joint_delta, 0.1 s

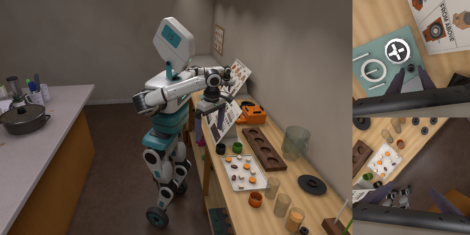R joints 145 52 -121 85 -60 109 -127, 430 -360 362, 0 0 -100, -42 -91 0, 128. L joints 125 110 -119 80 -102 92 -102, 239 695 42, 0 0 -100, 96 27 0, 46. Torso joints 390. Base. Camera 667 -1151 932, -39 76 -51, 90 44 -2

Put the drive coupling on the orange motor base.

L495500481496506476499500 B500500500
